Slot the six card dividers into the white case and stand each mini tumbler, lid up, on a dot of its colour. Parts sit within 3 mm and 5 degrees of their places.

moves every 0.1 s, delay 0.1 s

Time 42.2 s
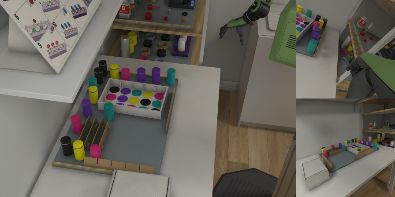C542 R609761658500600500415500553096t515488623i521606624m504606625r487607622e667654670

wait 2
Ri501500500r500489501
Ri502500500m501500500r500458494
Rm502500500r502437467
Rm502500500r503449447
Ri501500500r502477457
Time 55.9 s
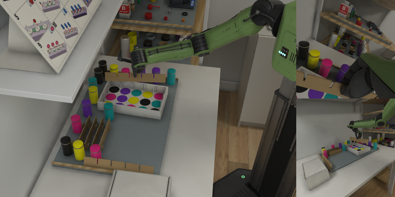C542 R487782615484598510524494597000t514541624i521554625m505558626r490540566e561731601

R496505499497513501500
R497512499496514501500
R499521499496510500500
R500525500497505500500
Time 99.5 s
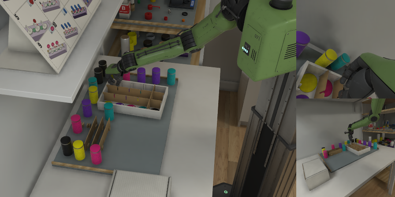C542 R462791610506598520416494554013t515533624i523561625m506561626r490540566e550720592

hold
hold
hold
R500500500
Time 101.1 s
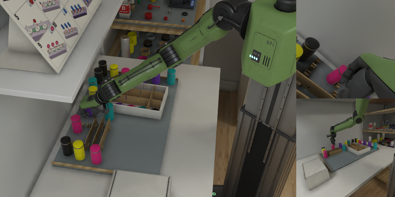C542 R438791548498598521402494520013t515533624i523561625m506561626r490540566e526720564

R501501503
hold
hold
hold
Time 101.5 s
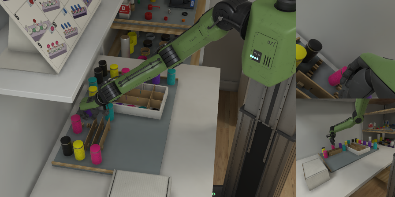C542 R438791549498598521402494520013t515533624i523561625m506561626r490540566e526720564

R498505494499499500500
R497510489498498499500
R498515491497499499500
R499518497498500499500
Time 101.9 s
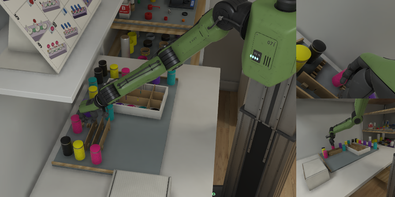C542 R437795546499598518402496519013t515533624i523561625m506561626r490540566e525721560

R500520500498500498500
R499519500498500499500
R500518501498500499500
R500516501498500499500
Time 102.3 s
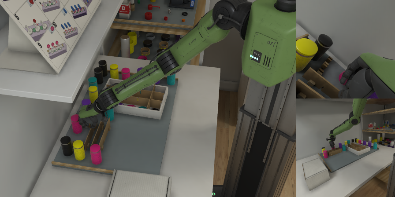C542 R437803546501599515402498519013t515533624i523561625m506561626r490540566e524722555

R500514500499500499500
R500512500499500499500
R500507500
hold
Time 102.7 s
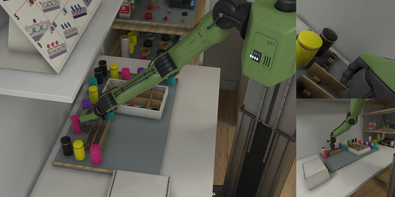C542 R437809546503599513402500519013t515533624i523561625m506561626r490540566e521721549

hold
hold
hold
Rt500505500i498497500m499497500
hold
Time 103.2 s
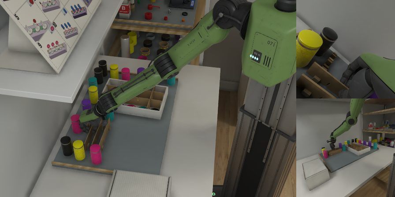C542 R437808546503599513402500519013t515533624i523561625m506561626r490540566e521721549

Rt500506500m499497500
Rt501505500i499497500m499497500
Rm499496500
Rt500502499i500497499
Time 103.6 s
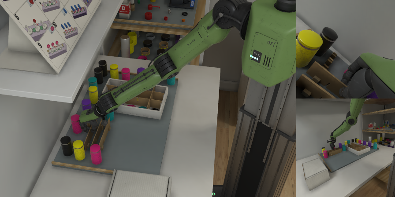C542 R437808546503599513402500519003t515539625i521557625m505557626r490540566e521721549

Rt500503499i500495499
Rt500502499m500497499
Rt500504498m500496498
Ri499495498
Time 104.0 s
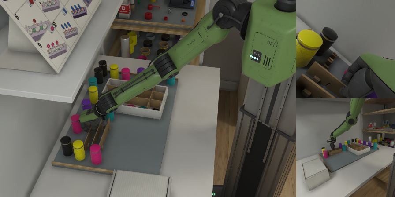C542 R437808546503599513402500519000t515539624i521554625m504555626r490540566e521721549

Rt500507497i499494497m499498498
Rt500509498
R500499500i499494498m500500499
R500493500501500501500
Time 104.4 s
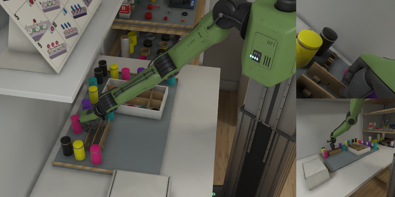C542 R437808546503599513402500519000t515539624i521553624m503554625r490540566e521721550

R500485500502500501500
R501477500502500502500
R501473504503501503500
R501471516504502504500
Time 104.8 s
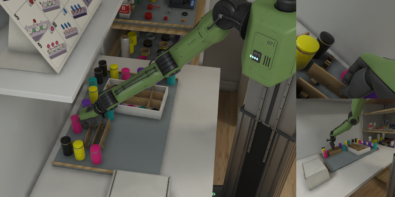C542 R437801546500599516402497519000t514540624i520553625m504555625r490540566e525721558

R502471528505503505500
R504473539505503506500
R506475543505503506500
R508475545505503506500
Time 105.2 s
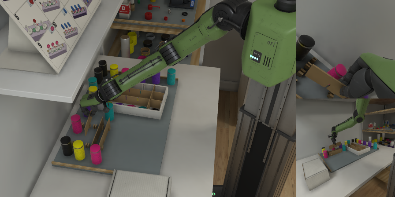C542 R438789559494597522403489522000t514540624i520553625m504555625r490540566e528715574

R510474543505502506500
R514475540504499506500
R517477536503497505500
R521483529501496502500
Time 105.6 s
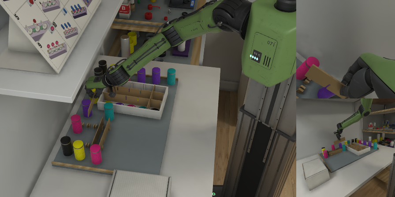C542 R443778577485595528405479522000t514540624i520553625m504555625r490540566e530699593

R525491523500495499500
R532502520498495495500
R538510520496496492500
R540517524496499490500
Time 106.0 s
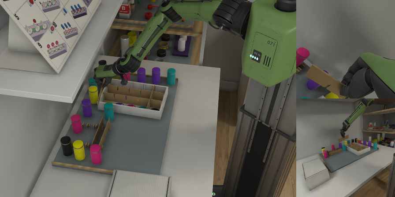C542 R454776587486596526403482515000t514540624i520553625m504555625r490540566e527679601

R539521529496501490500
R535522535496503491500
R531521537496504492500
R525518535497504495500
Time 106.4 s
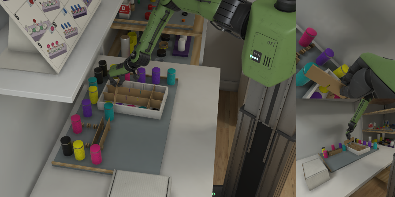C542 R467783597498598521402494517000t514540624i520553625m504555625r490540566e529676603

R519514529498504497500
R511508517499502498500
hold
R501500500
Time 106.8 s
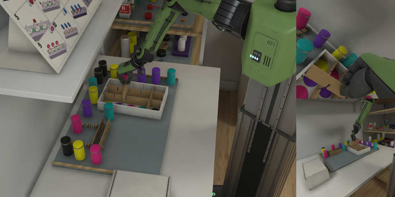C542 R476790608504598517402501522000t514540624i520553625m504555625r490540566e534679606

hold
hold
R500495499e500496500
R500490499e500491500
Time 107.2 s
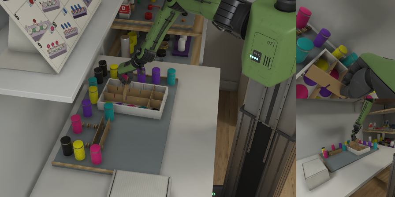C542 R476790609505598517402501522000t514540624i520553625m504555625r490540566e534678606

R500488500e500489500
R501492500e501493500
Re501498500
hold
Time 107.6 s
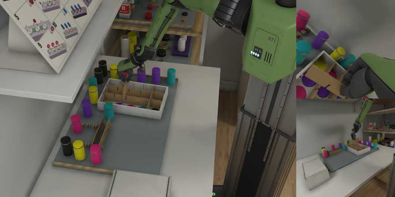C542 R476786608504598517402501521000t514540624i520553625m504555625r490540566e535675606

hold
hold
R500501499499503501500
R501503498499505502500
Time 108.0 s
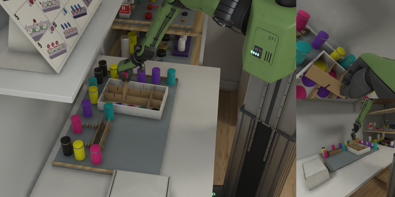C542 R476786609504598517402501522000t514540624i520553625m504555625r490540566e535675606

R501506498499506503500
R501508498499505502500
R501510499499503501500
R500511499
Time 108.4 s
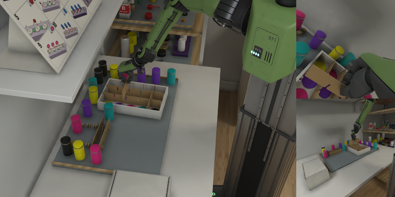C542 R476788608502599515404498529000t514540624i520553625m504555625r490540566e538680606

R500509499
R500506499500500500500
R500504499
R500503500
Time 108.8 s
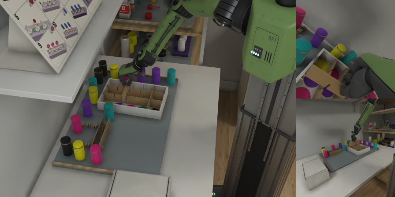C542 R477792608502599515405498530000t514540624i520553625m504555625r490540566e541686605

R499505500
R499508500
R500507498
R500504498
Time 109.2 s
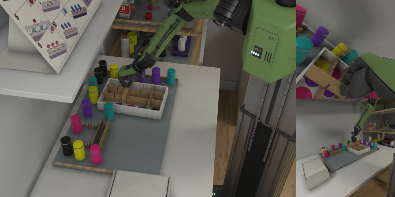C542 R476794608502599515405497530000t514540624i520553625m504555625r490540566e543689604

R500502499499500500500
R500502501497500500500
R500502502497500500500
R500503502498500500500
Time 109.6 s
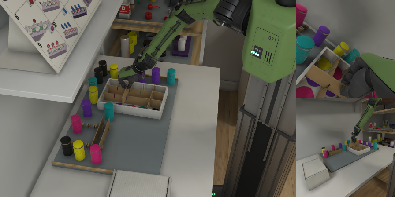C542 R476796607502599513405498530000t514540624i520553625m504555625r490540566e543690603

hold
R500500500499500500500
hold
R500500500
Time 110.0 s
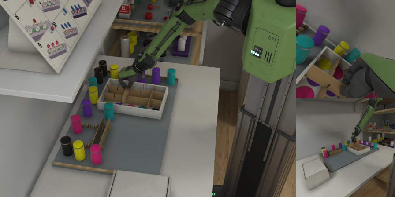C542 R476797608501599510404498530000t514540624i520553625m504555625r490540566e544691603

hold
R501502500
R501504500
R500508500499500500500
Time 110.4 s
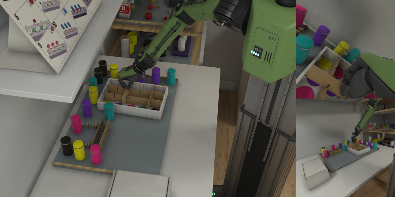C542 R477797608501599510405498530000t514540624i520553625m504555625r490540566e544691603

R500511500
R500514500500500500500
R500515500
R500513499
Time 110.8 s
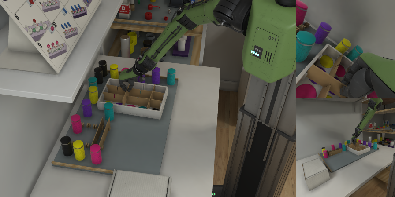C542 R477802608501600510405498530000t514540624i520553625m504555625r490540566e546699599

R500510500
hold
hold
R500500500
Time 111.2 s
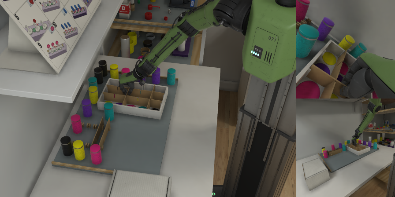C542 R477806608501600510404498530000t514540624i520553625m504555625r490540566e546702596

hold
Rt500501499i501499499m500499500
Rt500501500i500499500
R500499500t500499500i500501500m500501500
